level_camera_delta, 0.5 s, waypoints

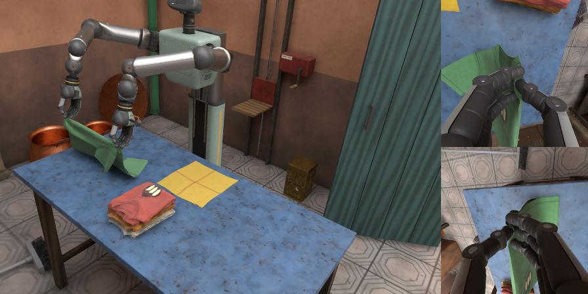R -675 719 1527, -17 96 -22, 61 28 74, 0, tips 0 -11 145, 23 -3 145, 0 6 149, -23 -2 145. L -373 719 1279, -16 96 -21, -61 -26 -75, 1, tips 0 10 145, 23 5 144, 0 -8 148, -23 0 145. Base. Camera 1716, 3 48 87, 100 -6 0

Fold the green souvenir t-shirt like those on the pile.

R499454495493501506500t500512494i500500500m500488495r500500500 L497453494492500506499t500489495i500500500m500510496r500503498 B500500500
